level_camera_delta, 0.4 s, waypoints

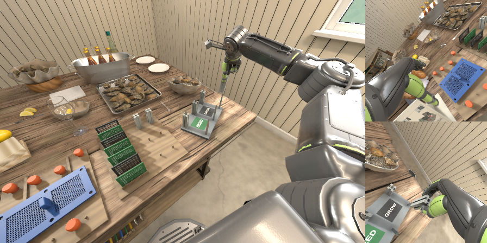R 215 320 627, 0 100 -1, 39 1 92, 20, tips 16 29 124, 24 65 125, 7 64 126, -10 42 56, -22 42 51. L -514 221 47, 0 100 1, 42 1 -91, 96, tips 15 12 123, 21 -106 124, 4 -106 125, -13 -107 122, -28 -104 102. Base. Camera 545, 0 71 71, 100 0 0

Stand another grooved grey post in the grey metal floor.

R516510509500506499485t502519493i499491497m499489496r500500500l500500500 L500500500500500500500 B500500500
